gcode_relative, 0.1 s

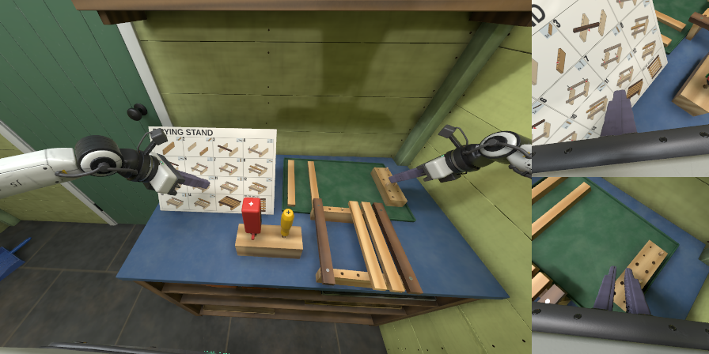R 633 -415 910, 45 28 -85, 52 -85 -1, 16. L 510 232 952, 48 -41 -77, -65 -76 0, 0. Base. Head 5 45. Camera 151 7 1358, 71 6 -71, 9 -100 0

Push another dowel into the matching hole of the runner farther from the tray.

T1 G91 G1 X6.5 Y-10.8 Z-11.9 A0.7 B-0.9 C-1.4 S16.0
T2 G91 G1 X0.0 Y0.0 Z0.0 A0.0 B0.0 C0.0 S0.1
